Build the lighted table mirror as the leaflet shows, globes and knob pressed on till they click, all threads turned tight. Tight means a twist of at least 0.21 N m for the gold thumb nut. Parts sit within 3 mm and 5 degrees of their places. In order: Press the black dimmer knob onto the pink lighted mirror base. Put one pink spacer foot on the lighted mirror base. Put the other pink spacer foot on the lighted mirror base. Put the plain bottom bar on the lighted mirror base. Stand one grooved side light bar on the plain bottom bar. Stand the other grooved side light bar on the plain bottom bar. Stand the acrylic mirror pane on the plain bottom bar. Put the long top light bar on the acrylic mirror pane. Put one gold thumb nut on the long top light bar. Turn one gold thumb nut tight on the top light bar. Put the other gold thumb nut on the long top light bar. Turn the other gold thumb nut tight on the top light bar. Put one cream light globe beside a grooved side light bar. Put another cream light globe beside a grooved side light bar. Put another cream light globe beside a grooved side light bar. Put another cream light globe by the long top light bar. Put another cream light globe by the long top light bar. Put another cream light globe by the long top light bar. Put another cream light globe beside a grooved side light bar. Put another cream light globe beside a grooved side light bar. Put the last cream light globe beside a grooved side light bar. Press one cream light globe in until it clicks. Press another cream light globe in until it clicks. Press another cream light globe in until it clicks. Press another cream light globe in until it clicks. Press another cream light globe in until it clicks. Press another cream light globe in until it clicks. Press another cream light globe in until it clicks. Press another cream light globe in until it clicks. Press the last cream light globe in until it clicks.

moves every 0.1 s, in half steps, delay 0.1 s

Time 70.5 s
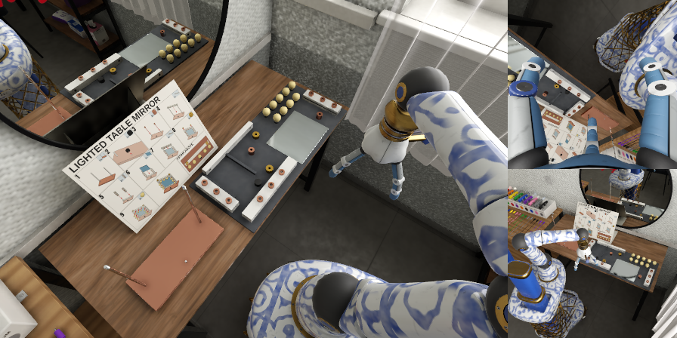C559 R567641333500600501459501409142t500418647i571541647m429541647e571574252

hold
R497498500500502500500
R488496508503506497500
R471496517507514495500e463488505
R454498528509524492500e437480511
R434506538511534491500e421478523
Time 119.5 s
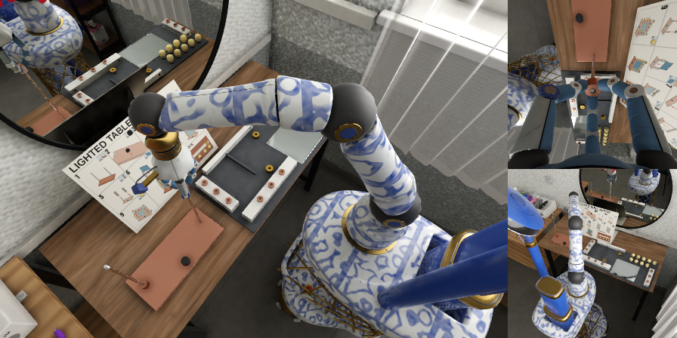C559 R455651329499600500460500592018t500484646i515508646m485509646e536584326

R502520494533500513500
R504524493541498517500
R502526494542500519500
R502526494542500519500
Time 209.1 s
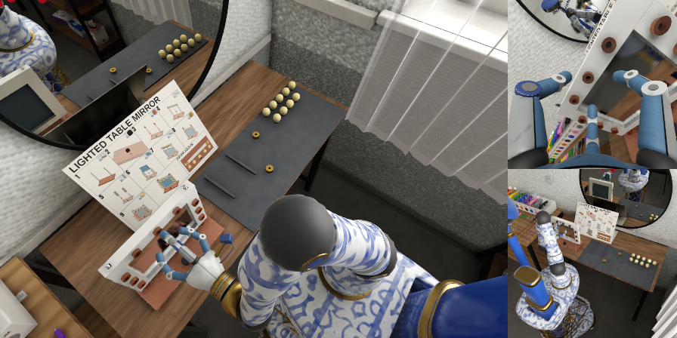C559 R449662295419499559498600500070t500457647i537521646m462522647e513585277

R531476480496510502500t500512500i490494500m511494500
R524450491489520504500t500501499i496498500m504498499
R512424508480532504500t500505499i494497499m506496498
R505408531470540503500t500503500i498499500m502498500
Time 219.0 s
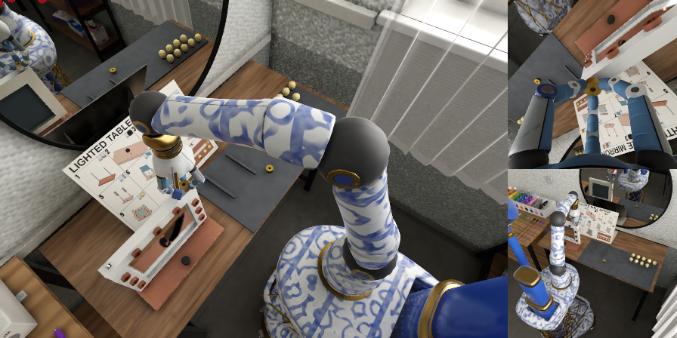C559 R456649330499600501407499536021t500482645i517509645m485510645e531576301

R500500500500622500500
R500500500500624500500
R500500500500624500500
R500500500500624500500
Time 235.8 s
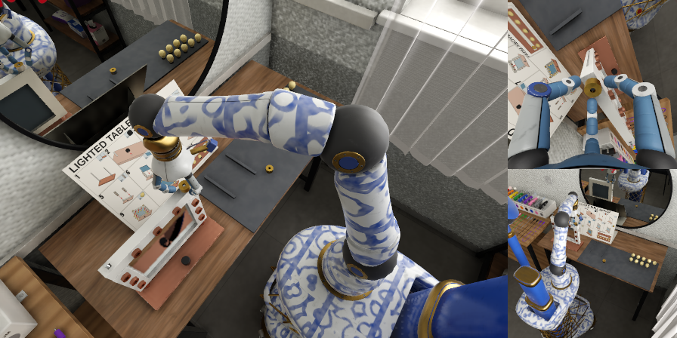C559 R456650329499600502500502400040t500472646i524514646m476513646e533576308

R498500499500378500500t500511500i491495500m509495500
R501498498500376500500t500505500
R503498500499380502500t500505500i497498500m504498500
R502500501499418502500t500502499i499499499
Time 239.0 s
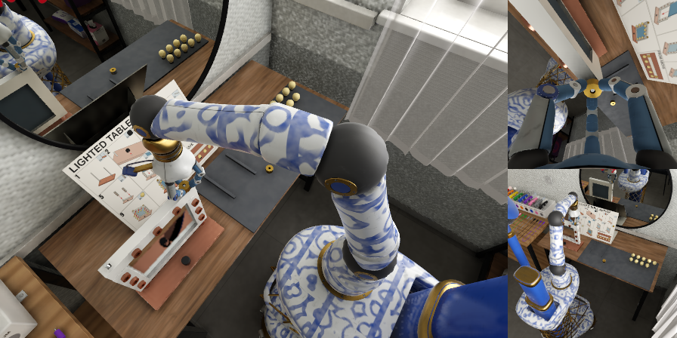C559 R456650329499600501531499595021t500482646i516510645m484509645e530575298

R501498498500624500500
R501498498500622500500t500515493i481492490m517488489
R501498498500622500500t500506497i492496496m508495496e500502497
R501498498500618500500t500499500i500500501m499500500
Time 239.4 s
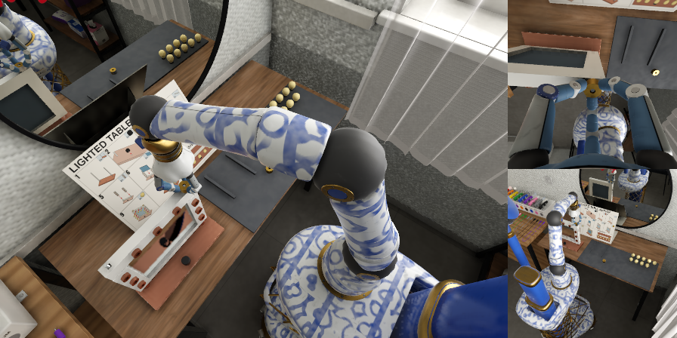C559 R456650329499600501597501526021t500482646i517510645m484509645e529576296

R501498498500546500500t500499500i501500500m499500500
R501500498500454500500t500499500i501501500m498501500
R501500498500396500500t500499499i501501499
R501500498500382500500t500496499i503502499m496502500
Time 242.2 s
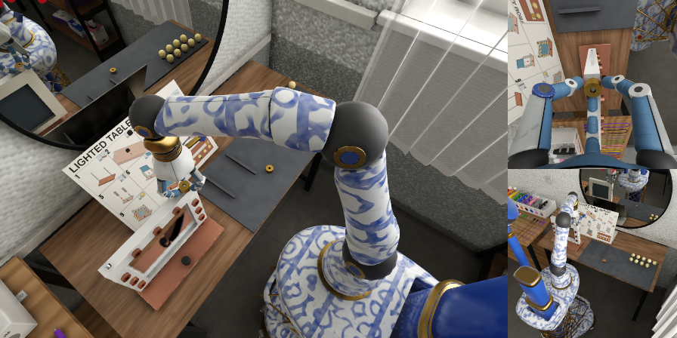C559 R456650329499600502552502415028t500479647i519511647m480512647e534577311

R500500500500420500500t500503499i496497498m504498499
R500500500500466500500t500511495i487492493m512493494
Rt500515492i483489489m517491489
Rt500510495i488491493m512494493
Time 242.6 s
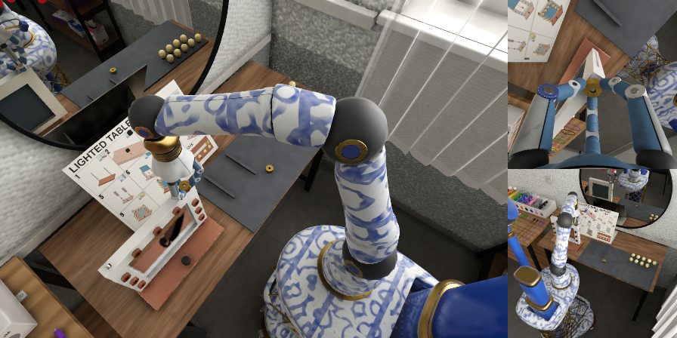C559 R456651329500600502585501448022t500482646i516511646m483509646e534577312

R501498498500504500500t500510495i487491493m512494494
R500498500500540500500t500511495i485490492m514494493
R500498500500586500500t500512494i485490491
R500498500500616500500t500513493i483489490m515492491
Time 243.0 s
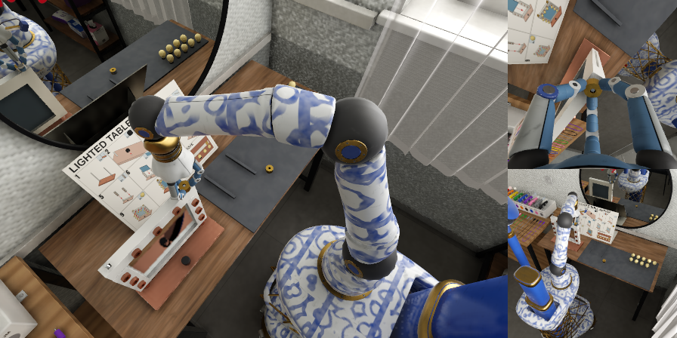C559 R455651329500600502574502432021t500482646i517510646m484509646e534577311

R500498500500624500500t500515492i481488488m517491490
R500498500500624500500t500517491i478487486m519490488
R500498500500624500500t500518491i477487486m520489488
R500498500500624500500
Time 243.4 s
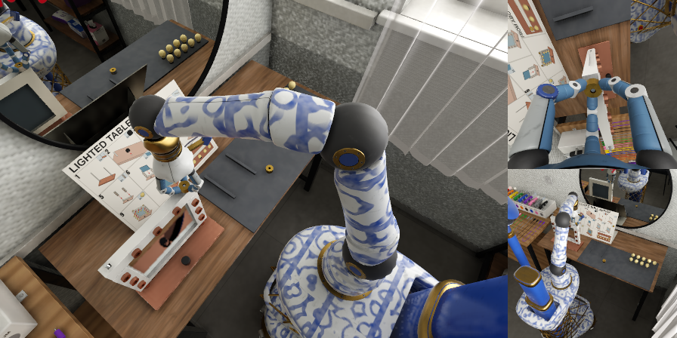C559 R456651330499600502495502400021t500482646i516510646m485509645e533577308

R502498501500624500500m520490488
R500498500500624500500
R500498500500624500500
R500498500501624498500
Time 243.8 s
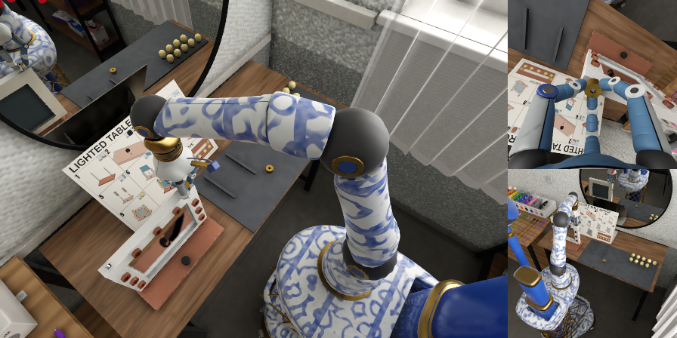C559 R456651330499600502419500441020t500482646i516510646m485508645e532576305

R500498500500624500500
R500498500500624500500
R500498500500624500500
R500498500500624500500
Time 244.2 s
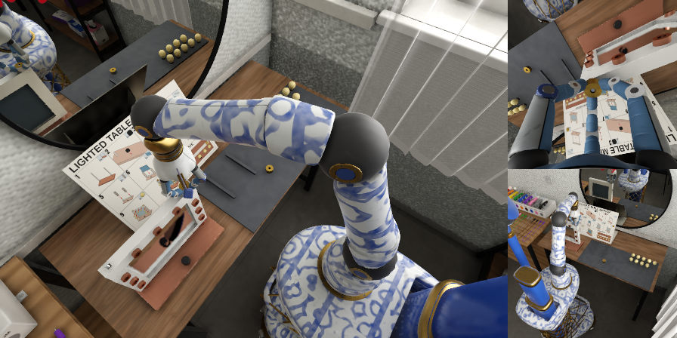C559 R456651330499600502401499515020t500482646i516510646m485508645e532576303

R500498500500624500500
R500498500500624500500
R500498500500624500500
R500498500501624498500
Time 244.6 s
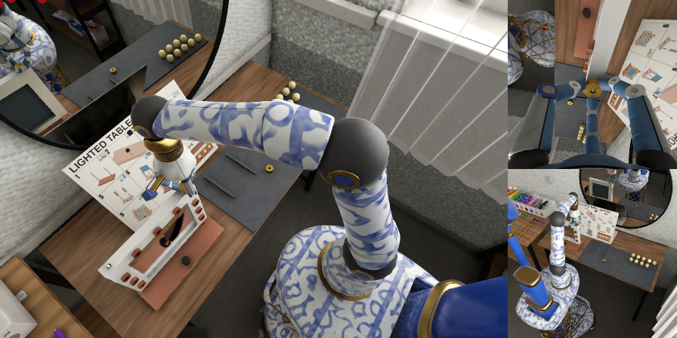C559 R456651329499600501460499591020t500482646i517509646m485508645e531576300

R500498500501620498500
R500498500500584500500
R500498500500538500500m518488489
hold
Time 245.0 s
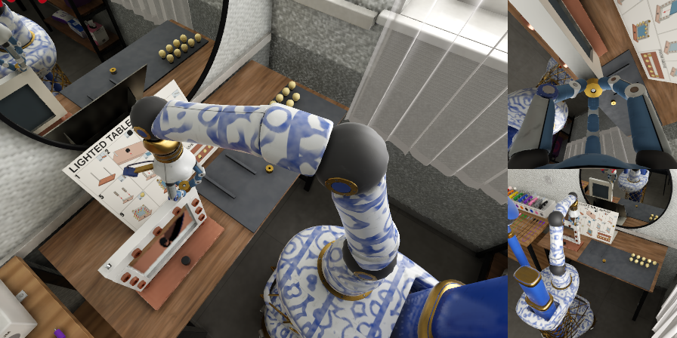C559 R456651329499600501528499596021t500482646i518507646m487511645e530576299

Ri474491485m516485489
R499498502500502500500
R500498500500536500500
R500498500500576500500
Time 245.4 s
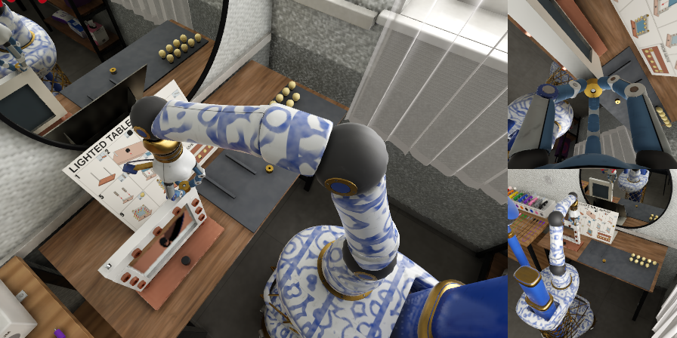C559 R456651329499600501530499596021t500482646i518507646m486511645e530576299

R500498500500568500500i474494486m516483488
R502498501500532500500i473496486m514480488
Ri472498486m513479488
hold
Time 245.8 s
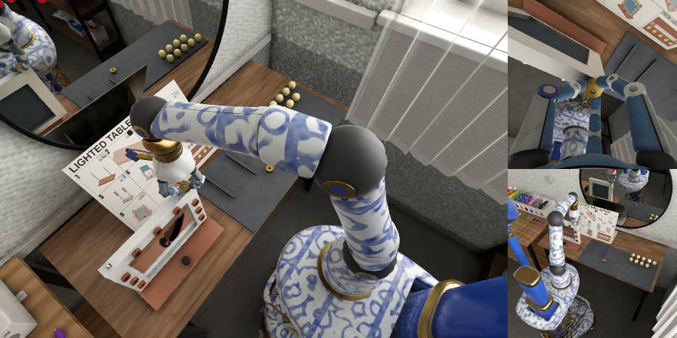C559 R456651329499600501564500577020t500483646i518504646m487513645e530576298

R503498500500504500500i472499486m513478488
R503498500500526500500
R501498498501554498500t501517491i471500486m512477488
R501498498501550498500
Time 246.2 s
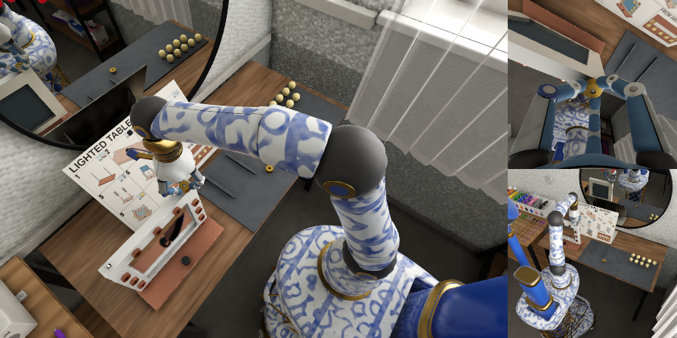C559 R456651329499600501572500569020t500483646i518505646m487513645e529576298

Rt501517491i470501486m512476488
hold
Rt501517491i470503486m511474487
Rt501515492i474498487m514480488
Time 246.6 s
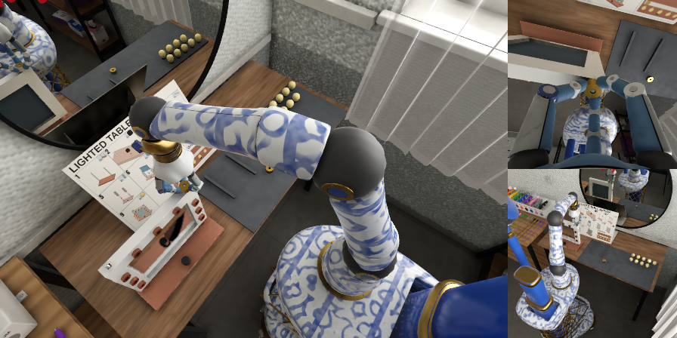C559 R456651329499600501582500557020t500483646i518505646m487513645e529576297

R503498500500500500500t500506497i490498496m505491496
R503496500500496500500t500499500i501500500m500501500
R503496500500494500500t500499500i501501500m499501500
R501496498t500499500i501502500m498501500
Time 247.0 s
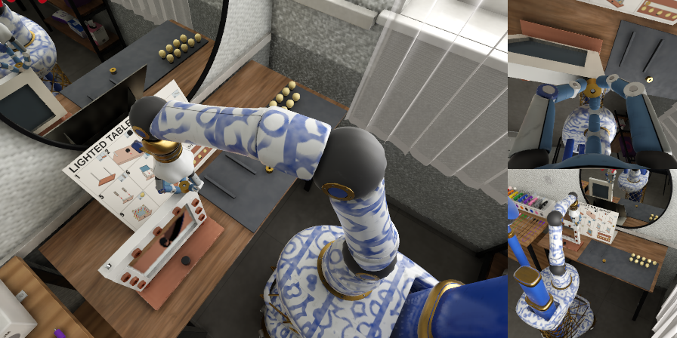C559 R456651329499600501581500558022t500481646i519504646m486513646e529576297

R500494500t500499500i501502500m498501500
R500492500t500496500i502503500m496502500
R500484500t500493500i504507500m493501501
R500474500t500498500i499504500m497498501
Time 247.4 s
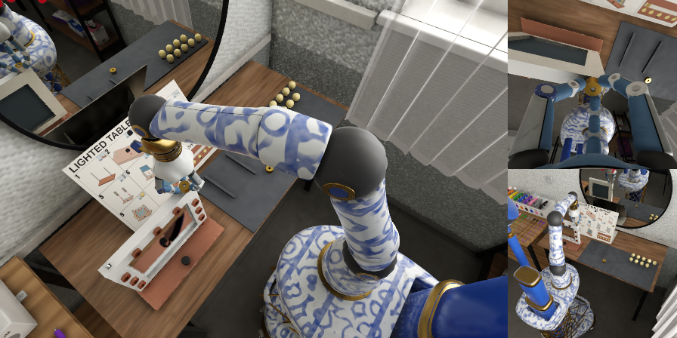C559 R456649329499600501580500560029t500478646i522507646m483515646e530576297

R500460500t500494500i503506500m493500500
R502450504500498500500t500495500i503504500m494501500
R509454524498482499500
R519470551498460499500
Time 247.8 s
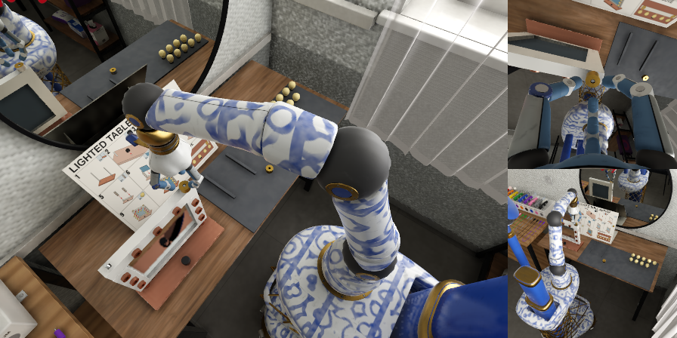C559 R456642329499600501580500560039t500472646i524513646m477514646e530575297

R533508577498440499500m499500500
R548544590498426499500
R557568593498420499500
R560578590499420502500
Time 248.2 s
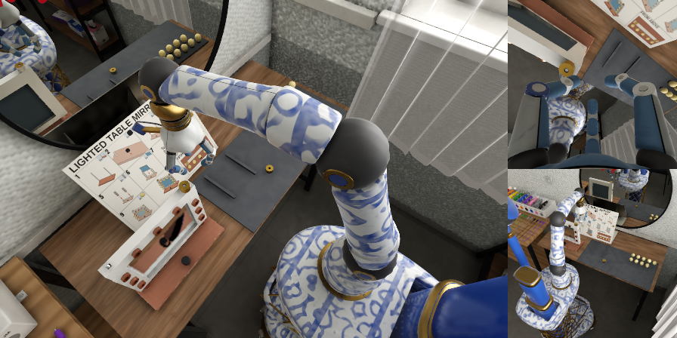C559 R464644346501600500545499589044t500470646i526515646m474515646e532576304

R566584582499420502500
R571586576499420502500
R578586572499420502500
R582586567502422501500
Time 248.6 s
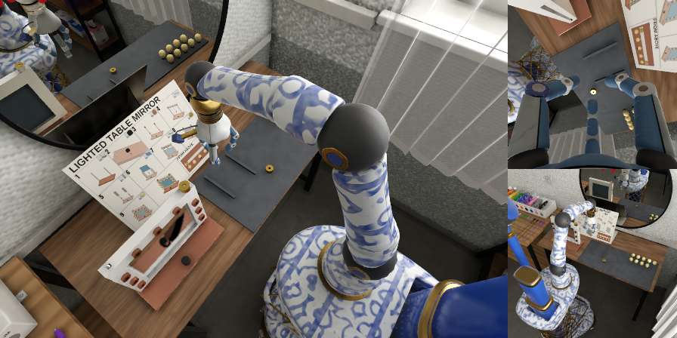C559 R478662363501600500489500599044t500470646i526515646m474515646e534577311

R587586558502422501500
R588586551502420501500
R591588545502420501500
R592588538502424501500
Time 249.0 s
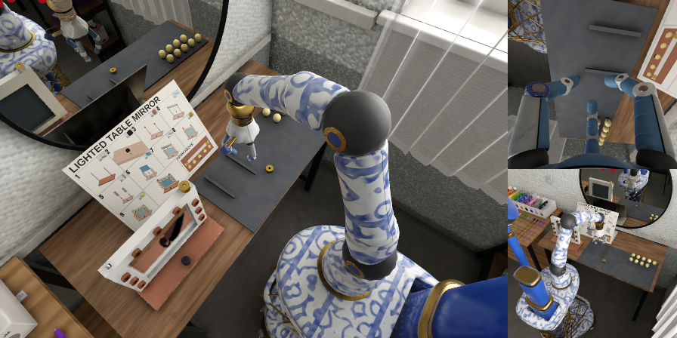C559 R496681375501600500437500578044t500470646i526515646m474515646e538579319

R583584527502434501500
R568578517502446501500
R542564507502466501500
R519548503502484501500
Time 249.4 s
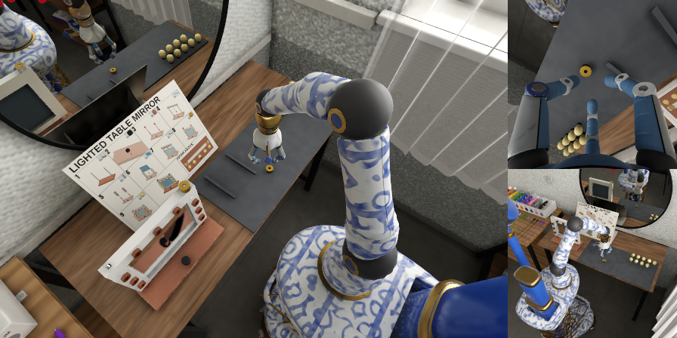C559 R511696380500600501411500546044t500470646i526515646m474515646e541581326

R506528500
R500510500501500498500
R500500500
R500498500
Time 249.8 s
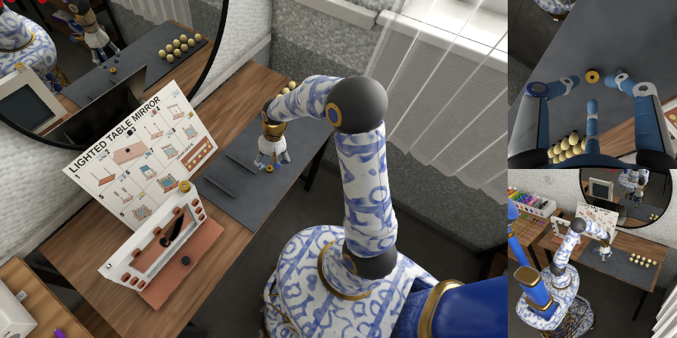C559 R513703380500600502408499540044t500470646i526515646m474515646e540583330

R500500500
R500518500
R500542500
R500552500
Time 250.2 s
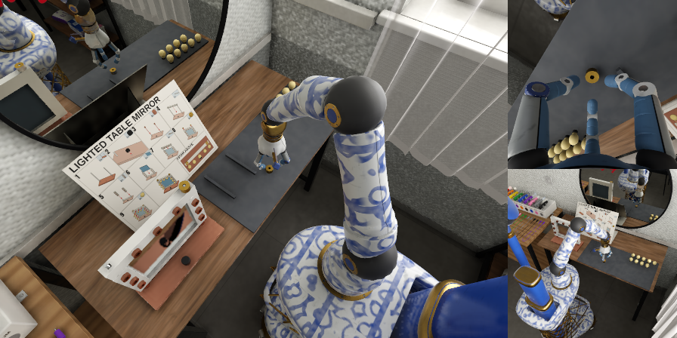C559 R513706380500600502408499540044t500470646i526515646m474515646e539585332

R500548500
R501532498
hold
hold
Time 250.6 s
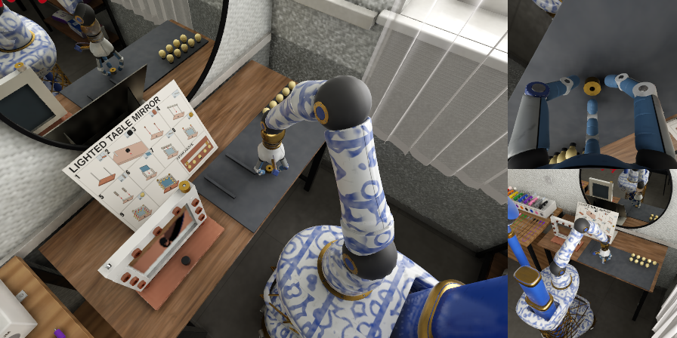C559 R513714380500600502408499540044t500470646i526515646m474515646e537589336

Rt500501500i499500500m501499500
Rt500506500i494497500m506496500
Rt500511500i490494500m510494500
Rt500511500i490494500
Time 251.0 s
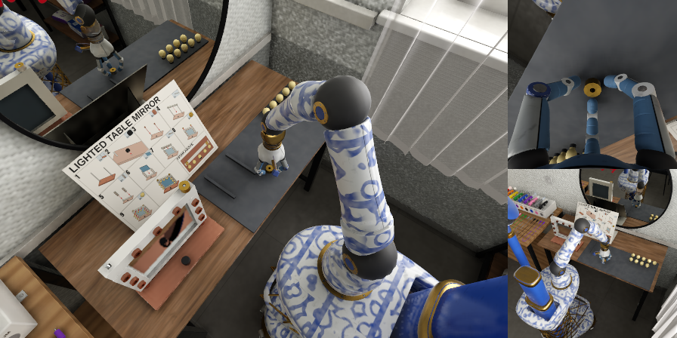C559 R513714380500600502408499540038t500473646i524514646m477513646e537588336

Rt500504499i494497498m505497498
Rt500509496i487493494m513492494
Rt500515492i481489488m520489488
Rt500516493i481489489m520489489
